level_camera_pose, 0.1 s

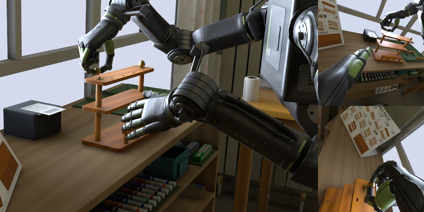R -147 276 1312, 0 100 0, -74 1 -67, 5, tips 18 32 106, 18 60 108, 6 45 65, -10 41 58, -22 41 52. L 50 311 1044, 35 57 74, 92 -7 -38, 30, tips 56 -104 74, 27 -144 97, 4 -154 102, -18 -145 98, -40 -123 85. Base. Camera 469, 2 26 97, 100 -6 0
R463569578500600500426501433005t500500500i500500500m500500500r500500500l500500500 L512578511535557574592493462030t500500500i500500500m500500500r500500500l500500500 B500500500

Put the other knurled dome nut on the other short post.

R464569578500600500426500433000t500502499i500495497 Lt500500501l500500499
